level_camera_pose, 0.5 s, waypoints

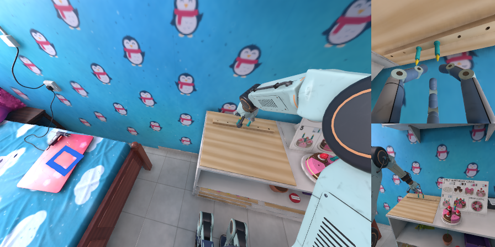R 328 491 480, 32 82 47, -49 -28 82, 28, tips 0 -22 147, 19 11 147, -19 11 146. Base. Camera 615, 0 77 64, 100 0 0
R582623370532582547451472582028t500500500i500500500m500500500 B500500500

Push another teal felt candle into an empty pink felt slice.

R580625372532582547452471583028
